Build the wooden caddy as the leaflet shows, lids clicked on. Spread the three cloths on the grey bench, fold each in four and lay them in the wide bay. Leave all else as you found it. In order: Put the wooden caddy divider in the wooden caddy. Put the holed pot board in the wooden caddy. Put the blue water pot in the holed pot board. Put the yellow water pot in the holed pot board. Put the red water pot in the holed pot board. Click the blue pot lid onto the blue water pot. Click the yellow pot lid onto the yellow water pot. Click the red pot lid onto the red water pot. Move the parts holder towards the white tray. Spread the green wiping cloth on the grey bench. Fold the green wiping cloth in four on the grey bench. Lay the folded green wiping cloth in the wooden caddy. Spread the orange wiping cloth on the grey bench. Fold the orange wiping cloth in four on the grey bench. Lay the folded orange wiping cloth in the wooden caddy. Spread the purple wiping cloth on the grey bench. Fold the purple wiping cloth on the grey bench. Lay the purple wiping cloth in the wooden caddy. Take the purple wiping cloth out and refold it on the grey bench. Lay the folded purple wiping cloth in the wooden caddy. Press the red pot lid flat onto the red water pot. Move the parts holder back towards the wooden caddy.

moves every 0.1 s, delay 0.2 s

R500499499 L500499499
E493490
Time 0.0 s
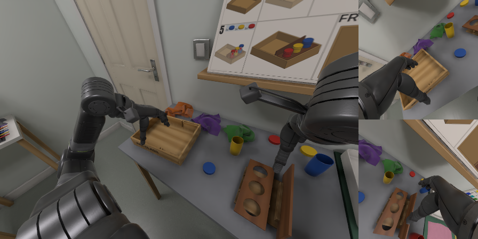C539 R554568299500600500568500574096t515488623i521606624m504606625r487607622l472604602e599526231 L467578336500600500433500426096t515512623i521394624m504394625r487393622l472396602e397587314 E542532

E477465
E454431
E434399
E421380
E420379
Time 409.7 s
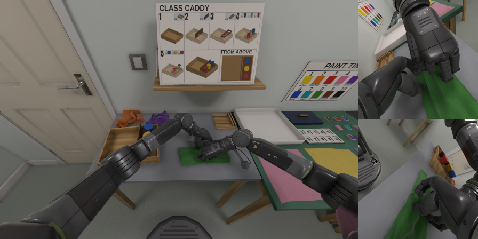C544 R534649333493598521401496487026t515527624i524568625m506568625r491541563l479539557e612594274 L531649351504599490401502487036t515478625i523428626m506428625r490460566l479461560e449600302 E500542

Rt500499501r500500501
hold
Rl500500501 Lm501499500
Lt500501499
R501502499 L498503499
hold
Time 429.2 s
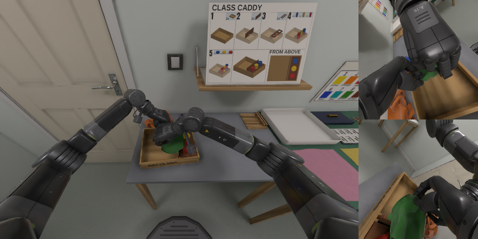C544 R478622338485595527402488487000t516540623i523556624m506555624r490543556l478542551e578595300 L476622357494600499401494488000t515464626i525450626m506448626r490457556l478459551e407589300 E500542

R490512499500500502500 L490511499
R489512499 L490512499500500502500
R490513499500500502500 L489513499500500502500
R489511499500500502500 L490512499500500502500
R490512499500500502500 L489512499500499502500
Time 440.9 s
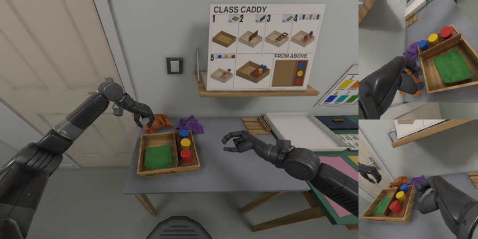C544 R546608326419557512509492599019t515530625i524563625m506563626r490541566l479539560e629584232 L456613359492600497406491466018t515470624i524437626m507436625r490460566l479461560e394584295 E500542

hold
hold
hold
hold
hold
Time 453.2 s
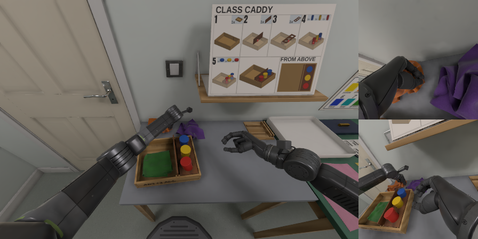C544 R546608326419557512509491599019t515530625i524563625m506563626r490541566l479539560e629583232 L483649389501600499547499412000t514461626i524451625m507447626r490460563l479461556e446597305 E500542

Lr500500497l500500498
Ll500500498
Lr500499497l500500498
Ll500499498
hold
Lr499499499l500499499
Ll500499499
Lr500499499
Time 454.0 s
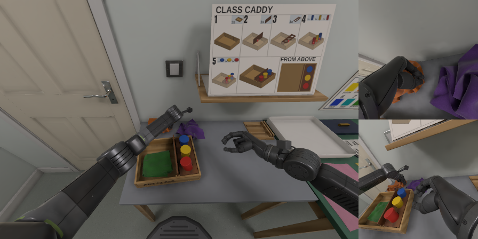C544 R546608326419557512509491599019t515530625i524563625m506563626r490541566l479539560e629583232 L484649389501600499547499412000t513461625i524451625m506447625r490459557l478459552e446597305 E500542

Lr500499499
Lr500499499
Lr500499499
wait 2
L499494499500501500500
L498488499501503500500
L497479499503506501500
L497474498503507501500
L497470498504508501500
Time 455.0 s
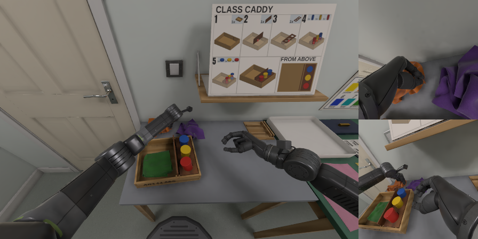C544 R546608325419557512509491599019t515530625i524563625m506563626r490541566l479539560e629583232 L483646389500600500544500410000t513461625i524451625m506447625r490457556l478459551e444597304 E500542

L496469499504509501500
L495470499506510499500
L495470498508511497500
L493472495510511496500
L491471493510511496500e468501493
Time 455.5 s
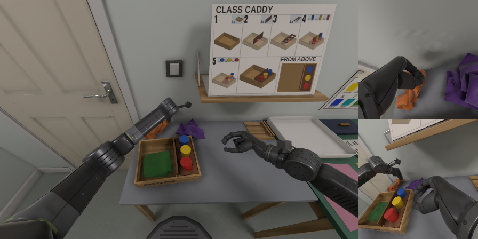C544 R546608326419557512509491599019t515530625i524563625m506563626r490541566l479539560e629583232 L482632389500600507531507405000t513461625i524451625m506447625r490457556l478459551e435596305 E500542

L490472492510511496500e467499492
L490471492510512497500
L489473491510512497500
L488474491509511496500
L489479492507509496500
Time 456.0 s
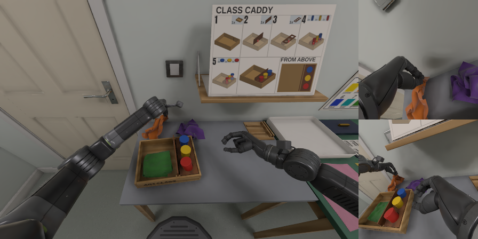C544 R546608326419557512509491599019t515530625i524563625m506563626r490541566l479539560e629583232 L479618387509597524512523404000t513461625i524452625m506447625r490457556l478459551e419597301 E500542

L492484494505507498500
L496492497
L498497499501501499500
hold
L499500500
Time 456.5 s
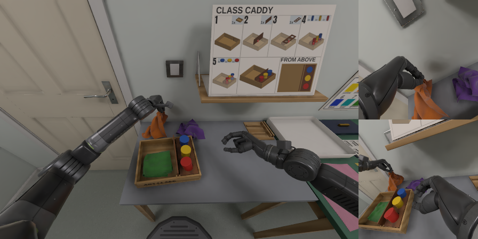C544 R546608326419557512509491599019t515530625i524563625m506563626r490541566l479539560e629583232 L475608384517593533500534406000t513461625i524452625m506447625r490457556l478459551e408597296 E500542

hold
hold
hold
hold
hold
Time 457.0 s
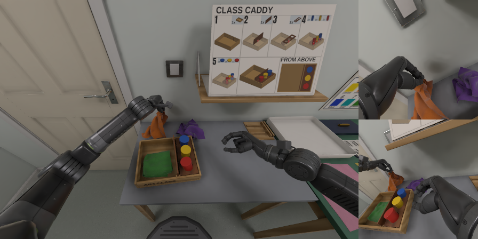C544 R546608326419557512509491599019t515530625i524563625m506563626r490541566l479539560e629583232 L475609384518593534500534406000t513461625i524452625m506447625r490457556l478459551e408597296 E500542

hold
hold
L497491498501502500500
L494483497502504499500
L491473495504506498500
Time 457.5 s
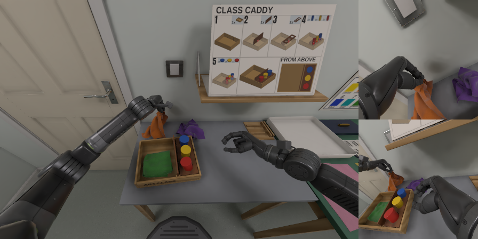C544 R546608326419557512509491599019t515530625i524563625m506563626r490541566l479539560e629583232 L475609384518593533500534406000t513461625i524452625m506447625r490457556l478459551e408597296 E500542

L491468493505507497500
L491466492505508497500
L492466492505509497500
L493467491505509498500e481486496
L495467489505508497500e482486496
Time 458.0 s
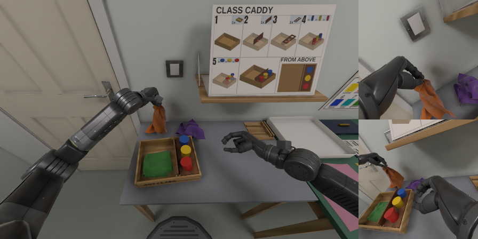C544 R546608326419557512509491599019t515530625i524563625m506563626r490541566l479539560e629583232 L471594381526589538490541409000t513461625i524452625m506447625r490457556l478459551e401593295 E500542

L495468489505508497500
L495468488506509497500
L496469488506509497500
L496469487505508497500
L497470486505508497500
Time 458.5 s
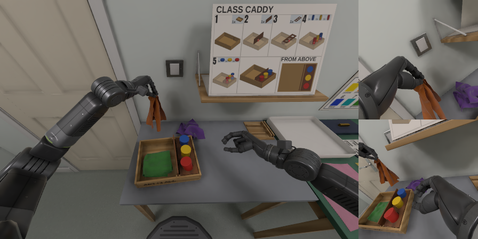C544 R546608326419557512509491599019t515530625i524563625m506563626r490541566l479539560e629583232 L470579377535584541480550416000t513461625i524452625m506447625r490457556l478459551e393586292 E500542

L497470487505508498500
L499470486504508498500
L501468485503507498500
L504467483503507498500
L506467481503506499500
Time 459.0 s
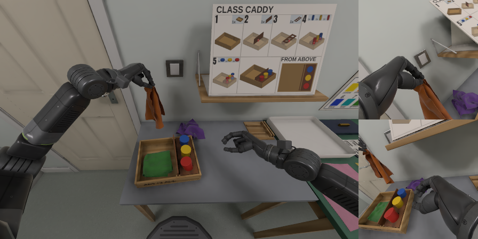C544 R546608326419557512509491599019t515530625i524563625m506563626r490541566l479539560e630583232 L469563370544579543471558424000t513461625i524452625m506447625r490457556l478459551e387581290 E500542

L507470480503506499500
L509474479502506499500
L510480478502507498500
L511486478502507499500
L513492477501508499500
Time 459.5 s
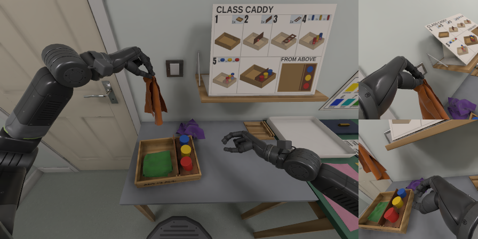C544 R546608326419557512509491599019t515530625i524563625m506563626r490541566l479539560e629583232 L472547360550576542464562431000t513461625i524452625m506447625r490457556l478459551e386575292 E500542

L515494476501509499500
L518497474500509500500
L520498474500509500500
L518498478500508500500
L513499485500506500500e502497503
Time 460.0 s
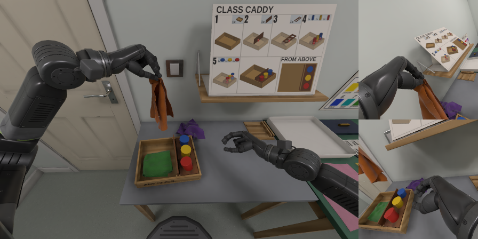C544 R546608326419557512509491599019t515530625i524563625m506563626r490541566l479539560e630583232 L481543346557574535454564438000t513461625i524452625m506447625r490457556l478459551e386574292 E500542

L506499492
hold
hold
hold
hold
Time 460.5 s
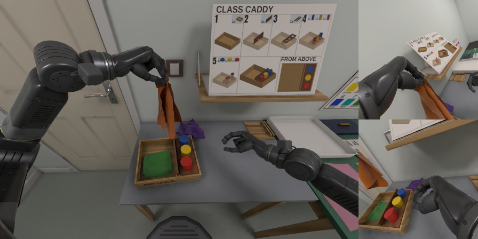C544 R546608326419557512509491599019t515530625i524563625m506563626r490541566l479539560e629583232 L486542340560574531450564442000t513461625i524452625m506447625r490457556l478459551e387573294 E500542

hold
L500500501
hold
hold
hold
